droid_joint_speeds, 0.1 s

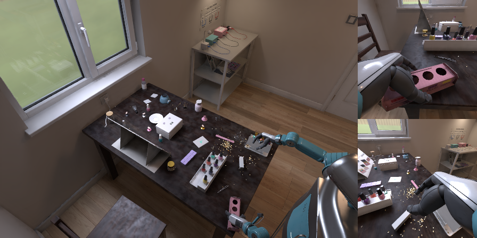R joints -30 35 36 122 42 -50 60, 380 -470 943, 50 41 -77, 63 -77 0, 22, tips 15 21 125, 15 72 125, 6 44 74. L joints -1 5 -42 97 -17 -38 76, 375 -50 776, 13 -63 -77, -98 -20 0, 53, tips 15 0 124, 15 -93 126, 6 -44 74. Torso joints 355. Base. Camera 454 541 2058, 31 -64 -71, -90 -44 0

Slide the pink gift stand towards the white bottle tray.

[0.00, 0.00, 0.00, 0.00, 0.00, 0.00, 0.00, 0.77, 0.000, 0.000, 0.000, 0.000, 0.000, 0.000, 0.000, 0.000, 0.000, 0.00, 0.00, 0.00, 0.00, 0.00, 0.00, 0.00, 0.51, 0.000, -0.020, 0.000, -0.002, 0.032, 0.006, 0.000, 0.000, 0.000, 0.000, 0.000, 0.000, 0.00]
